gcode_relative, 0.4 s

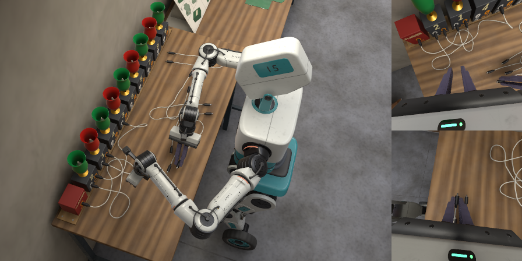R 360 185 70, 4 47 -88, 100 -7 1, 13. L 490 359 178, 27 -7 -96, -24 -97 0, 26. Base. Camera 103 968 1804, 12 -48 -87, -96 -29 3

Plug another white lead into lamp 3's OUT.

T1 G91 G1 X62.7 Y-49.4 Z32.1 A0.2 B-0.1 C-14.0 S0.0
